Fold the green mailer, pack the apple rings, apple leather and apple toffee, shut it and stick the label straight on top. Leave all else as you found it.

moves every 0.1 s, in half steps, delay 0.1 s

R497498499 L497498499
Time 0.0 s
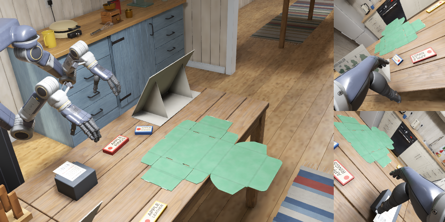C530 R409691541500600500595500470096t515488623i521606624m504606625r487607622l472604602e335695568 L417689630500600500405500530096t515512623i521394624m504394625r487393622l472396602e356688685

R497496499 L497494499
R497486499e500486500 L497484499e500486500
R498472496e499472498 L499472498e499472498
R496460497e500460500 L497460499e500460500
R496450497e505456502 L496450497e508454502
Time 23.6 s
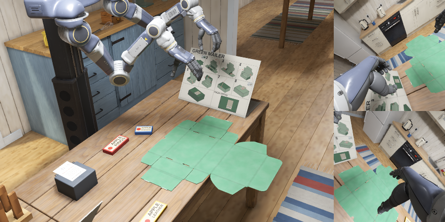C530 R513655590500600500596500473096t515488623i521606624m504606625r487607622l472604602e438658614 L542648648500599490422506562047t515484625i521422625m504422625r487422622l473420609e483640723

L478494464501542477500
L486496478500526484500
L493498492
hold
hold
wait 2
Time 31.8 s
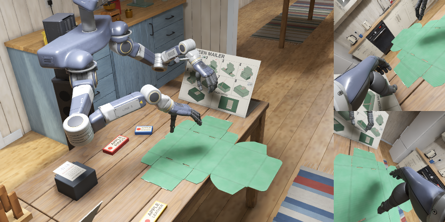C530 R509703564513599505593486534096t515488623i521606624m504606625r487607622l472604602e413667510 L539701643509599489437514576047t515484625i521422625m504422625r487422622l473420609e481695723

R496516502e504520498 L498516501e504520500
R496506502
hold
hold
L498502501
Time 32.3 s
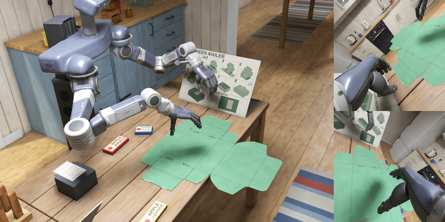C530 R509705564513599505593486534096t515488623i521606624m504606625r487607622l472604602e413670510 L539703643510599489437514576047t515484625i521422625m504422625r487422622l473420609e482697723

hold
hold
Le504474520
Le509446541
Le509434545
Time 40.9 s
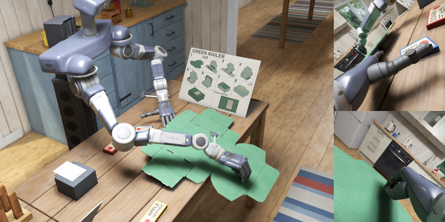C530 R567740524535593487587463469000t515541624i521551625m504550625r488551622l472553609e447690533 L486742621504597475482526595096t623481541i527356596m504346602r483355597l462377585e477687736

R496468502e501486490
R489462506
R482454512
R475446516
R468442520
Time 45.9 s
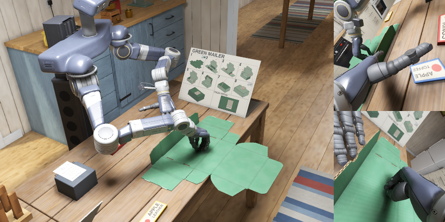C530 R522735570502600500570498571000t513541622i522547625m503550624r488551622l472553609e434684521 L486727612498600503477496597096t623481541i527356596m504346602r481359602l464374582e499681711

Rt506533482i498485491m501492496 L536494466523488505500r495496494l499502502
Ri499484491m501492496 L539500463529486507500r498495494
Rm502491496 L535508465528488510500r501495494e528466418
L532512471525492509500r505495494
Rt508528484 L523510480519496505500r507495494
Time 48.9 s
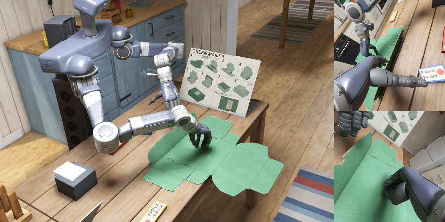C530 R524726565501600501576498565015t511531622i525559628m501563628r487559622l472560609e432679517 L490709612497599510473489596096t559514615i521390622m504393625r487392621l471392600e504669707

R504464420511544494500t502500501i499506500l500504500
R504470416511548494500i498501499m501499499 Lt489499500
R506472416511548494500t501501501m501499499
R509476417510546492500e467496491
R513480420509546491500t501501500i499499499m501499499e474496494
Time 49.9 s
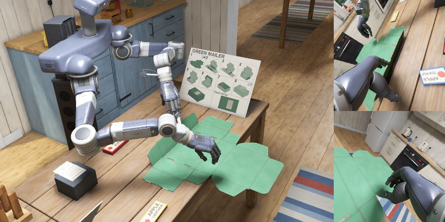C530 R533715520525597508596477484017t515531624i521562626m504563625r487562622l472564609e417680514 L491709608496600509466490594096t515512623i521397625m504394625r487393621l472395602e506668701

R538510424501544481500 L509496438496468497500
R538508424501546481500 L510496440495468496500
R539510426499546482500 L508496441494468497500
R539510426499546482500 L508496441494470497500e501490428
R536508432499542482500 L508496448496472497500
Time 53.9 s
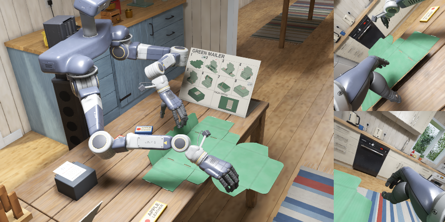C530 R548719490546588488564458436021t526514625i521550622m505551620r488551617l474554607e429691523 L495707585497600502432496573096t515512623i521396625m504394625r487393621l472395602e507666676

Rt510473496i499493495m500492494r501491493l503493496
Rt509477494i499495496r501494495l502495496
Rt510481492l501496497
Rt511484491l501498498
Rt512487490
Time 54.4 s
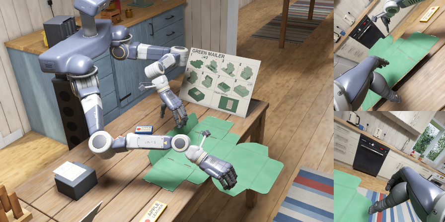C530 R548719490546588488564458436049t539479618i520542616m505543614r489542611l477546602e429691523 L495707585497600502432496573096t515512623i521396625m504394625r487393621l472395602e507666676

Rt512491492
Rt515496492
Rt516498492
Rt515497490
Rt514497489
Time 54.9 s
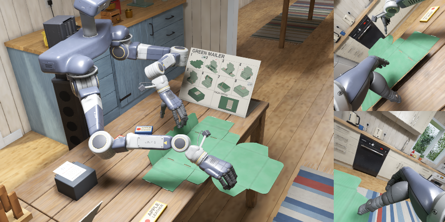C530 R548719490546588488564458436053t566474606i520542616m505543614r489542611l478545601e429691523 L495707585497600502432496573096t515512623i521396625m504394625r487393621l472395602e507666676

Rt513497489
Rt511500492
Rt511502492
Rt513503489
R500510500t513503489 L499510503
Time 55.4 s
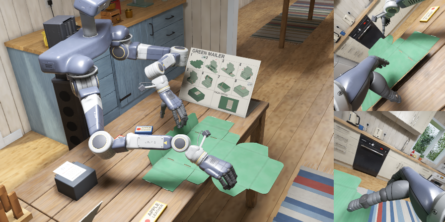C530 R548719490546588488564458436054t584474593i520542616m505543614r489542611l478545601e429691523 L495707585497600502432496573096t515512623i521396625m504394625r487393621l472395602e507666676

R508546493t510503491 L497542504
R512578489t509502490e522514520 L498570505
R510582490t510501487 L500578504
R503572494t510503486 L499572503e492534507
R499566498t509503484 L496564502e493528504
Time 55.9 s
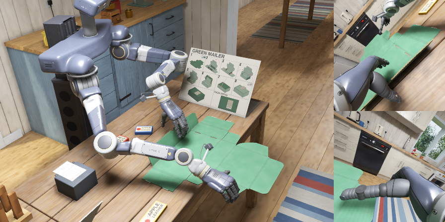C530 R551737488546588488564458436042t605486576i520542616m505543614r489542611l478545601e433696527 L495724585497600503432496573096t515512623i521396625m504394625r487393621l472395602e506675678

R502552508t508501483 L496556502e493526504
R515526528t507503486 L499544503
R527506545t505504490 L499534503
R530498550t505505487 L499526503
R526496547t505505486 L497520504
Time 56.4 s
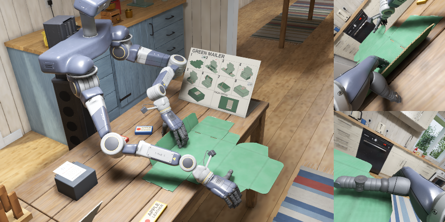C530 R556744495546588488564457436037t616490553i520542616m505543614r489542611l478546602e439700534 L495735585498600502432498573096t515512623i521396625m504394625r487393621l472395602e504680679

R523496546t504505489 L497520504
R520484539t503505490l504500499
R508448527t503506487i501497499l505500499e499486487
R496414518503496501500i500492496l505499499 Lm500498502
R486400517504492503500i499488493l506499499 Lm501496502
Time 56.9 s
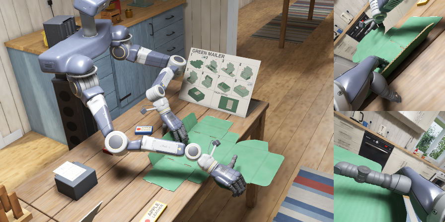C530 R559734502546588488564458436030t622500533i522546619m505543614r489542611l474547602e440698533 L495735585500600500432500573096t515512623i521396625m503397624r487393621l472395602e504681679

R479402521506488506500i497487491l506498498 Lm501495502
R473406526508486510500i496488491l506499498
R467410527510484510500i499489492l506499498e480458461 Lm501493501
R462414530515484510500i500493495l506499499e479456461 Lm501493501
R455418534517484511500i501500501l506498499 Lm501492501
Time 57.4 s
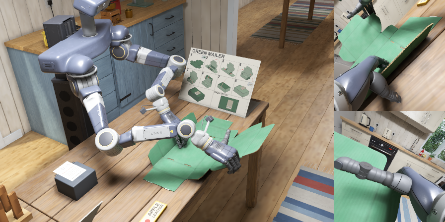C530 R551710509540592502574469440023t622501532i520533610m505543614r489542611l474547602e434688523 L495735585500600499432501573096t515512623i521396625m504396625r487393621l472395602e504681679

R448426538518484513500i500509507l506498499
R443432538520484512500i500513509l506498498
R438442541520486512500i501513507l506499498 Lm501493500
R434450546520490512500i502509503l506499499e474480482
R430460548521494513500i502500499l506499499e473484485
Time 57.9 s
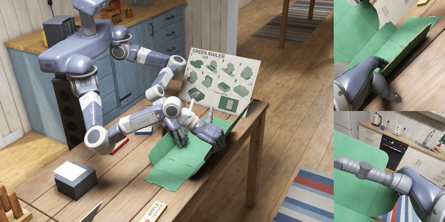C530 R535693521529593523583487446032t622501532i521550621m504544615r489542611l474547602e427682517 L495735585500600499432501573096t515512623i521396625m504392625r487393621l472395602e504681679

R427470550519496514500i500493496m501497498l506499499e475490488
R426480552518498515500i499491496m501496497l506498498e475496491
R424488553516500516500i499494497m501495496l506498498e476498493 Lm501498501
R423498552512500518500i499492495m501496496l506499498e475502496
R423508552511500519500i499493495m500498497l506499499e476506497 Lm501500501
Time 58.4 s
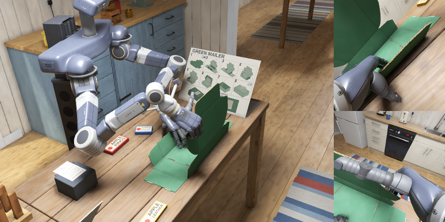C530 R514688536516591538584507447025t622501532i520541616m505541612r489542610l474547602e419682515 L495735585500600499432501573096t515512623i521396625m504390625r487393621l472395602e504681679

R426516552511500519500i500498499m500500499l506499499e477508499 Lm501501501
R428526551510498522500i500503502m500503503l506498499e478512501 Lm501502501
R430534550506498524500i501506504m500506506l506498498e481512503
R433542548505498525500i500503502m500504504l506499498e481514503 Lm500504502
R437548544502496524500m500500501r500498499l506499498 Lm500504502
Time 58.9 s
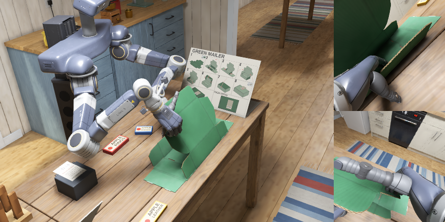C530 R494696550497590544581528449028t622501532i520542617m505545616r489543611l474547602e412685515 L495735585500600499432501573096t515512623i521396625m505390624r487393621l472395602e504681679

R444552540501494522500i500499499m500498498l506499499 Lm500505502
R451554536501496522500m500497498l506499499 Lm500506502
R461548528500496521500m500497497r501500500l506499499e488502500 Lm500507502
R477528517l506499499e491492496
R497502504500500500500i499499500m500500499r500501500l506499499e493486492 Lm500508503
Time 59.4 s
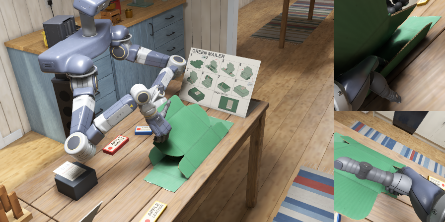C530 R482708557481587544577542452026t622501532i520542615m505541613r490541610l474547602e409688516 L495735585500600499432501573096t515512623i521396625m505390624r487393621l472395602e504681679

R525468484500502488500i499498501m500501501l506499499e502474487 Lm499509503
R550442466499504478500l506499498e511470487
R566434454499504473500m500501501l506498498e515476490 Lm499511503
R571440451498504471500i500501500r500500501l506498498e518484495
R574450452496502472500r500500502l506499499e522492499 Lm499511503
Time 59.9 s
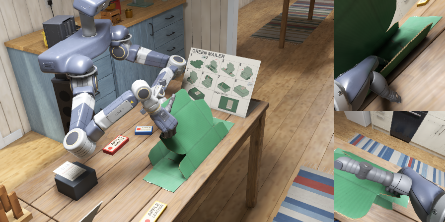C530 R496695548499590544582526449026t622501532i519540616m505543614r489542610l474547602e412682514 L495735585500600499432501573096t515512623i521396625m504391625r487393621l472395602e504681679

R575460449495502475500l506499499e530500504 Lm499511503
R578472447492502477500l506499499e532498505 Lm499512503
R582482446488502479500l506498499e531494503
R584492445487500480500r500500498l506498498e531494503
R583502443485500481500l506498498e533498507 Lm499513502
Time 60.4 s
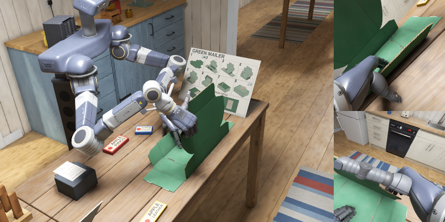C530 R518688533517591537585505448027t622501532i519541616m505543614r489542611l474546602e420680514 L495735585501600499432501573096t515512623i521396625m504392625r487393621l472395602e504681679

R581512444484502484500r500500499l506499498e534500508
R571516442486502487500l506499499e530500509
R541516434487500489500l506499499e511500503
R508510424489500492500l506499499 Lm500513503
R476506415493502495500l506499498
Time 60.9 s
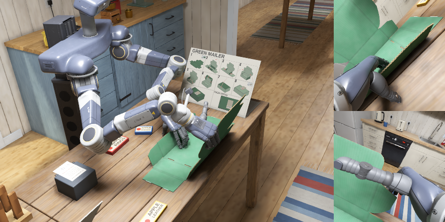C530 R533691516526593527585491448027t622501532i519541616m505543614r489542610l474547602e426679516 L495735585500600499432501574096t515512623i521396625m504393625r487393621l472395602e504681679

R459504409l506499498
R451504408496500497500l506498499e461502492
R456502421l506498499 L495516507
R476500456l506498499
Rl506499498
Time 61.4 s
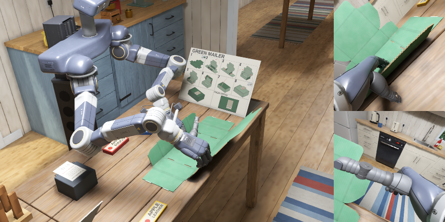C530 R522692493528593524584487448027t622501532i519541616m505543614r489542610l474546602e417680514 L495735585501600499432501573096t515512623i521396625m504394625r487393621l472395602e504681679

Rl506499498
Rl506499499
Rl506499499
Rl506498499
Rl506498498
Rl506498498 Lm499511502
Rl506499498
Rl506499499
Rl506499499 Lm500510502
Rl506499499
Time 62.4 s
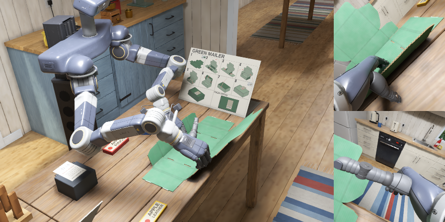C530 R522692493528593523584487448027t622501532i519541616m505543614r489542610l474547602e417680514 L495735585501600499432501573096t515512623i521396625m504395625r487393621l472395602e504681679

Rl506499498
Rl506498498 Lm500509502
Rl506498499
Rl506498499
Rl506499499 Lm500508502
Rl506499498
Rl506499498 Lm500507502
Rl506499498 Lm500507503
Rl506499499 Lm500506503
Rl506499499
Rl506498499
Rl506498499 Lm500506502
R499500503t499498507i501507503m500506504r499507504l505506502
R490512515496500502500t487489539i502534509m499532511r498534511l499531507
R475528530494500506500t464486565 Lm500505501
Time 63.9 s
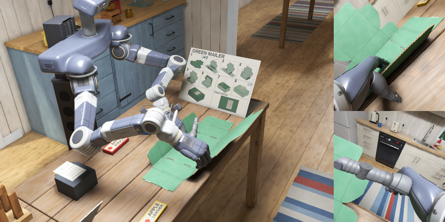C530 R522693493528593523584487448033t621499537i520546619m505547617r489547613l474551605e416681514 L495735585501600499432501573096t515512623i521396625m504395626r487393621l472395602e504681679

R469538540492500507500t435492572i501522504
R469540542492498507500t413507553 Lm501504501
R467540543491498509500t429514526 Lm501504502
R466540542491500509500e471520509
R470542542492500507500t486513500e471520509
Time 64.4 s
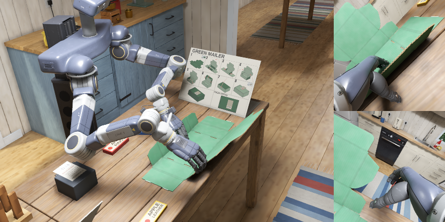C530 R513703504522596516585489449063t522497624i521575625m504575625r487576621l472577610e407689517 L495735585500600499432501573096t515512623i521396625m504394625r487393621l472395602e504681679

R472542541492498507500t497512500e475524514 Lm500504502
R476550536495498507500t499513500e482530517
R487558530497498506500t500503500e486532519
R498566526t501512499i500494499m500497500e492534523
R508568523498500501500t500506500i500501500m500500501e497534524
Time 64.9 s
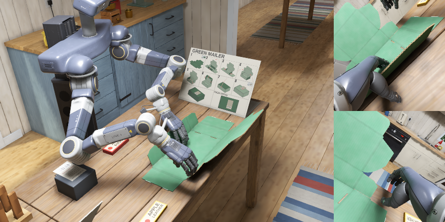C530 R508716512516598511586491450049t515511624i521575625m504575625r487576621l473578610e403696521 L495735585500600499432501573096t515512623i521396625m504394625r487393621l472395602e504681679

R516564525t500506500i500502500e507530521 Lm500504502
R523552533m500502500e514524517
R505522538500494500500
R476492539500484500500
R463472536500474500500 Lm500503502
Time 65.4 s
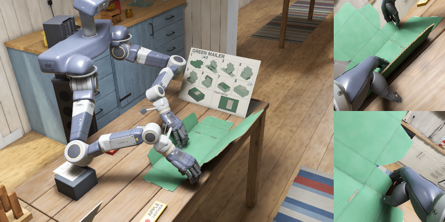C530 R510730521516598511588491453042t515519624i521576625m504575625r487576621l473578610e402703526 L495735585500600499432501573096t515512623i521396625m504394625r487393621l472395602e504681679

R467466539500468500500
R479468541500466500500i500498500
R493474545500464500500
R504486548500464500500e512480484 Lm501503502
R515496551500464500500e522482486
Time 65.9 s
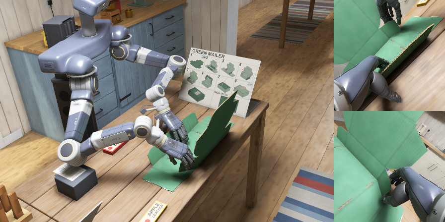C530 R504722532512598515598491482042t515519624i521575625m504575625r487576621l473578610e399699523 L495735585500600499432501573096t515512623i521396625m504394625r487393621l472395602e504681679

R524506548501466502500i501500501e533488489
R531514540501466502500e541490491
R537518530500464500500e546490493
R539518522500466500500e550488495
R527512512500476500500e537490498
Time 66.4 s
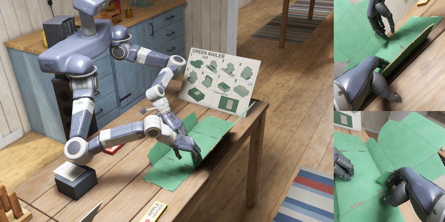C530 R512725543506598518598491515041t515519624i521574626m504574625r487576621l473578610e410696521 L495735585501600499432501573096t515512623i521396625m504393625r487393621l472395602e504681679

Ri500501499
R492486498500506500500
R478468494500520500500m500501501
R474452489499524498500
R475440488500520500500
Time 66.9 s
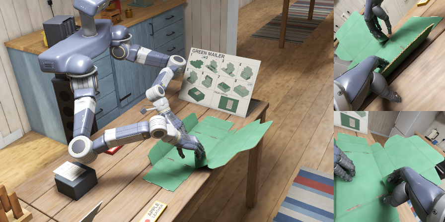C530 R511721543506598518599491514042t515519624i521575625m504575625r487576621l473578610e408694520 L495735585501600499432501573096t515512623i521396625m504393625r487393621l472395602e504681679

R479434487500518500500e488470482
R482432487500518500500
R488450491500512500500
R495478498 Lm500505501
hold
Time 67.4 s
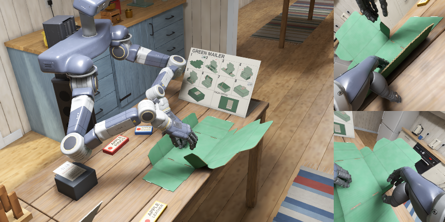C530 R507706540509598517600491499042t515519624i521575625m504576626r487576621l473578610e406689517 L495735585501600499432501573096t515512623i521396625m504393625r487393621l472395602e504681679

hold
R500500500 Lm500505502
hold
R497500504t500502500i500498500m500497499r500498500l500499500 L497510506t500492502i500503501m500508502r500504500l500503502
R487500518497502504500t500506499l500498500 L497474506t500483502i500512501m500514501r500512500l500509505
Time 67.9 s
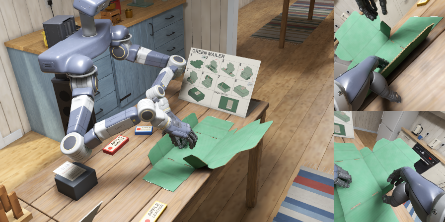C530 R506706540509598517600491500041t515519624i521575625m504575626r487575621l473577610e405689517 L495735585500600500432500573096t515511623i521396625m504393625r487394621l472396602e504681679

R472500536496504505500t500502500l500500499 L498432505t500484501r500512500e514458492
R463496545493506504500t500506499i499497500m500498500l500499500 L508406510t500489500i500509499m500511500r500512500l500510504e516448500
R460496547494506506500t500498500i500499500m500500501 L517408518t500490499i500508499m500511499r500512500l500511503e514454517
R462498546494504506500m500501500 L535426535500502500500t500487500i500511500m500512500r500512500e511464544
R465500544494504506500t500497501m500501500 L553444551497506499500i500512500m500512500r500512500l500509501e505474566
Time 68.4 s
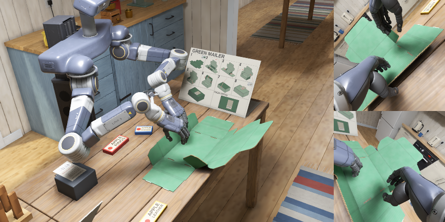C530 R498706550505599512600495495036t515522624i521572625m504573625r487574621l473576610e403688517 L499715589498600502432497574058t515488624i521415625m504415625r487415621l472413609e507670683

R468500550494508506500 L567458559496504497500t500496500i500510500m500505500r500505500e499484581
R472500557494512506500 L574468560495502498500t500498500i500505500m500505500r500505500l500505500e493492582
R479502564496516505500 L583478555493500499500i500501500m500501500l500505500e487502576
R487506571497520504500 L590486551493498499500t500486498i500507499m500505499r500503500e484508566
R494508581497528504500 L592494547490494499500t500497500i500502500m500501500e483508553
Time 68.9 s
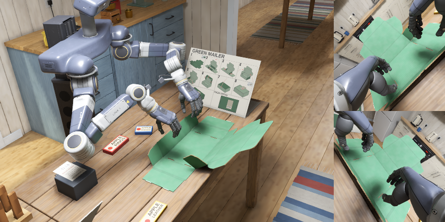C530 R491707566502600507598499483037t515521625i521572625m504573625r487574621l473576610e412687516 L521707604499600496434502575040t515479624i521425625m504423625r487423622l472422609e505668704

R501510589496532502500 L595496543488492500500t500502500i500499500m500501500
R506512593498534501500 L597496543488494500500
R505512591500534500500e634486561 L591498541491494500500i500499500
R502506561500524500500e589480542 L557498528495494498500
L517498511497498499500
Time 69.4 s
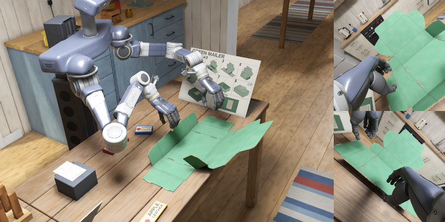C530 R493710588502600504590500455037t515521625i521572625m504573625r487574621l473576610e445684527 L545706614499599488429508570042t515481624i521425625m504424625r487424622l472423609e502671712

R496500502 L497498499
hold
hold
hold
hold
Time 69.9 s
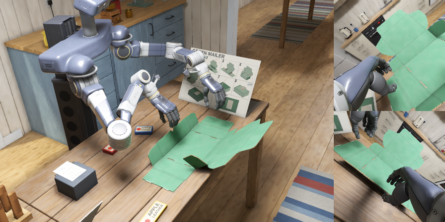C530 R493710588502600505589500455037t515521625i521572625m504573625r487574621l473576610e445684527 L545706613499599487429508570042t515481624i521425625m504424625r487424622l472423609e501671712

R499500498
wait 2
R498500501
hold
R498496501 L497496499
R498484501e501484502 L497482499e502482499
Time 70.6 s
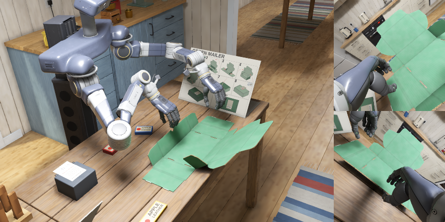C530 R493710588502600505589500455037t515521625i521572625m504573625r487574621l473576610e445684527 L545706613499599487429508570042t515481624i521425625m504424625r487424622l472423609e501671712

R498466501e500466500 L498466501e502464499
R498454501e501456502 L498454501e502456499
R496450502e503456501 L498450501e501458497
R497454499e503458501 L498454501e501458497
R498466501e497464499 L498466501e501464497
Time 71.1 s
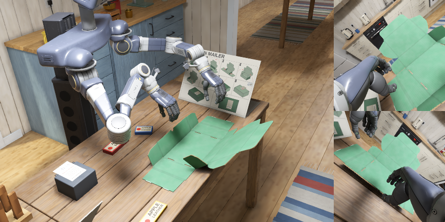C530 R493699588502600505589500455037t515521625i521572625m504573625r487574621l473576610e446673527 L545696613499599487429508570042t515481624i521425625m504424625r487424622l472423609e502660712

R500482500e495476498 L498482501e499478498
R498496501
hold
hold
hold
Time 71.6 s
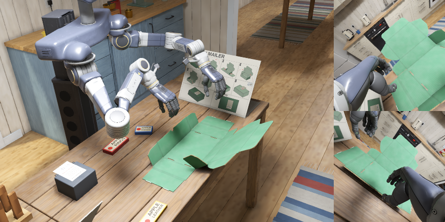C530 R493696588502600505589500455037t515521625i521572625m504573625r487574621l473576610e445671527 L545693613499599487429508570042t515481624i521425625m504424625r487424622l472423609e501657712

R497524499 L511526496498498501500
R496550497 L526554490496496502500
R496560497 L533566489495494503500
R497556499499498498500e474516494 L531560490495494503500
R496534500 L518536495
